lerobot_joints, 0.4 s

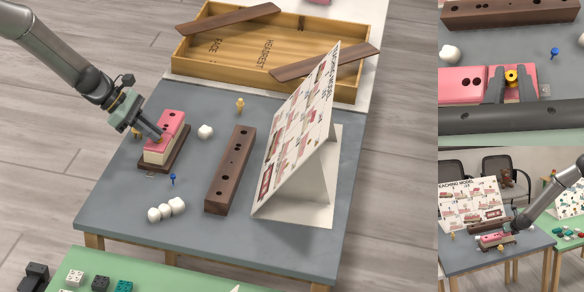R joints 48 32 -5 112 -88 39 -48, 277 -543 867, -25 -76 -60, -95 31 0, 16. Torso joints 414. Base. Camera -1187 -549 1979, 78 -8 -62, -8 -100 3
{"j1.pos": 47.9, "j2.pos": 31.5, "j3.pos": -5.0, "j4.pos": 112.0, "j5.pos": -88.3, "j6.pos": 39.2, "j7.pos": -48.2, "grip.pos": 14, "t1.pos": 414.0, "forward.pos": 0.0, "left.pos": 0.0, "turn_left.pos": 0.0}

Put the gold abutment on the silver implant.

{"j1.pos": 47.7, "j2.pos": 32.1, "j3.pos": -5.2, "j4.pos": 112.0, "j5.pos": -88.9, "j6.pos": 39.2, "j7.pos": -47.3, "grip.pos": 0, "t1.pos": 413.8, "forward.pos": 0.1, "left.pos": 0.0, "turn_left.pos": 0.0}
